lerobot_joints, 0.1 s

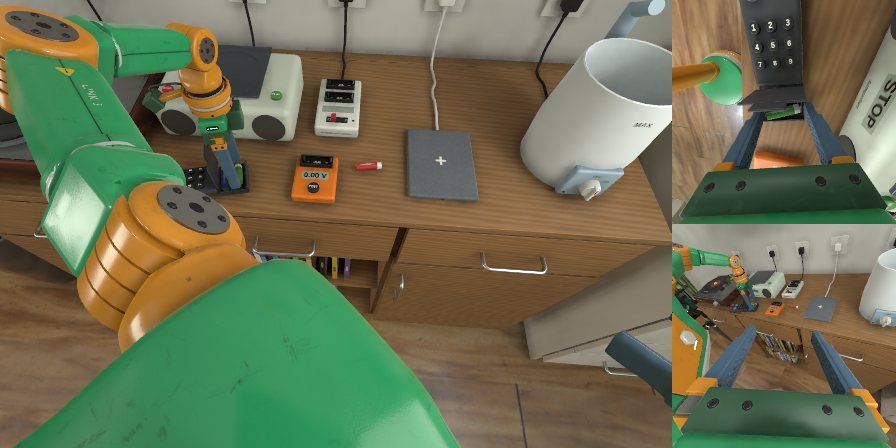R joints 28 56 0 132 -67 73 -1, 304 -61 291, 19 89 -43, 89 -34 -32, 80. L joints 40 96 -73 73 109 -65 -59, 213 481 32, -5 -8 -100, 52 85 -10, 57. Torso joints 792. Camera 94 51 543, 32 37 -87, 76 -65 0
{"right_j1.pos": 28.4, "right_j2.pos": 55.7, "right_j3.pos": 0.0, "right_j4.pos": 132.4, "right_j5.pos": -67.0, "right_j6.pos": 73.3, "right_j7.pos": -0.7, "right_grip.pos": 100, "left_j1.pos": 39.9, "left_j2.pos": 96.1, "left_j3.pos": -73.3, "left_j4.pos": 73.4, "left_j5.pos": 108.8, "left_j6.pos": -64.7, "left_j7.pos": -58.9, "left_grip.pos": 71, "t1.pos": 791.7}

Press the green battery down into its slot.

{"right_j1.pos": 28.2, "right_j2.pos": 55.7, "right_j3.pos": 0.2, "right_j4.pos": 132.3, "right_j5.pos": -66.9, "right_j6.pos": 73.3, "right_j7.pos": -0.8, "right_grip.pos": 100, "left_j1.pos": 39.7, "left_j2.pos": 98.2, "left_j3.pos": -71.6, "left_j4.pos": 81.0, "left_j5.pos": 101.9, "left_j6.pos": -64.6, "left_j7.pos": -50.2, "left_grip.pos": 71, "t1.pos": 791.8}
